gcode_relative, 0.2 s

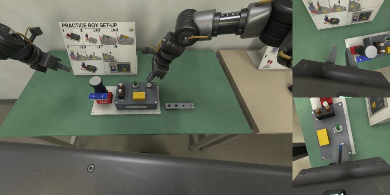R 522 23 146, -4 40 -92, 100 10 0, 6. L 482 402 228, 43 -14 -89, -30 -95 0, 27. Head 5 58. Camera 119 8 620, 52 4 -85, 8 -100 0

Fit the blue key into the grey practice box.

T1 G91 G1 X0.3 Y1.2 Z-7.4 A0.0 B0.0 C0.0 S0.0
